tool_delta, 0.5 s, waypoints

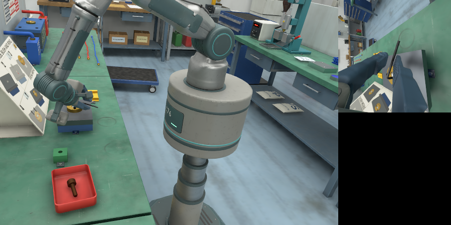R -271 521 971, 21 63 75, -17 78 -60, 18. Camera 620, 5 47 88, 99 -12 0

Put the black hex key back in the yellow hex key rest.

R499500501515500503500
